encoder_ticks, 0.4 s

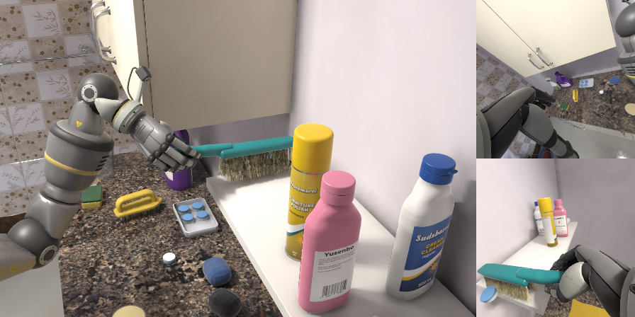R joints 68 5 13 85 -73 -104 87, 555 -472 1424, 53 -55 -64, -70 -71 4, 16, tips 12 26 104, 18 54 105, 2 55 105, -11 47 102, -23 49 91. L joints 135 18 -82 88 98 -101 72, 432 -19 1550, 0 0 -100, -100 0 0, 81, tips 13 10 103, 18 -89 104, 3 -89 105, -11 -90 102, -24 -88 86. Torso joints 385. Camera -138 -871 1877, 79 35 -50, 41 -91 1
2817,2102,2193,3021,1213,870,3039,16,12,26,104,18,54,105,2,55,105,-11,47,102,-23,49,91,3588,2251,1119,3051,3161,897,2864,81,13,10,103,18,-89,104,3,-89,105,-11,-90,102,-24,-88,86,385

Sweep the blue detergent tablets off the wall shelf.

2827,2091,2197,3013,1219,867,3057,1,15,53,92,16,37,98,3,46,101,-10,47,101,-23,50,91,3588,2251,1119,3051,3162,897,2864,81,13,10,103,18,-89,104,3,-89,105,-11,-90,102,-24,-88,86,385
